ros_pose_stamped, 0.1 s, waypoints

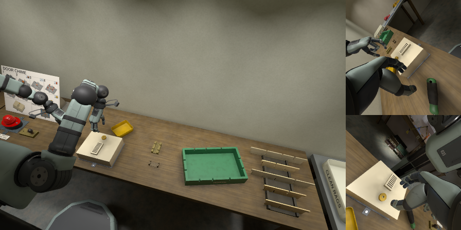R 438 -136 174, 0 0 -100, -99 11 0, 45, tips 12 11 104, 20 68 105, 5 68 105, -8 34 56. L 399 60 149, -2 2 -100, 2 100 2, 47, tips 13 -9 104, 20 -69 105, 5 -69 105, -8 -34 55. Base. Camera -93 -661 972, 67 14 -72, 26 -97 5
right_pose: {position: {x: 0.4381, y: -0.1362, z: 0.1737}, orientation: {x: -0.666, y: 0.746, z: 0.000, w: 0.001}}
right_gripper: {position: 0.0447}
right_thumb: {thumb_x: 0.0122, thumb_y: 0.0107, thumb_z: 0.1042}
right_index: {index_x: 0.0197, index_y: 0.0678, index_z: 0.1053}
right_middle: {middle_x: 0.0053, middle_y: 0.0681, middle_z: 0.1052}
right_ring: {ring_x: -0.0081, ring_y: 0.0339, ring_z: 0.0557}
left_pose: {position: {x: 0.3990, y: 0.0599, z: 0.1486}, orientation: {x: -0.009, y: -1.000, z: -0.010, w: 0.009}}
left_gripper: {position: 0.0472}
left_thumb: {thumb_x: 0.0125, thumb_y: -0.0094, thumb_z: 0.1041}
left_index: {index_x: 0.0198, index_y: -0.0691, index_z: 0.1053}
left_middle: {middle_x: 0.0054, middle_y: -0.0693, middle_z: 0.1050}
left_ring: {ring_x: -0.0082, ring_y: -0.0336, ring_z: 0.0554}
base: {forward: 0.0000, left: 0.0000, turn_left: 0.000}

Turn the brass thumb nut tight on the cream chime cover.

finished: true
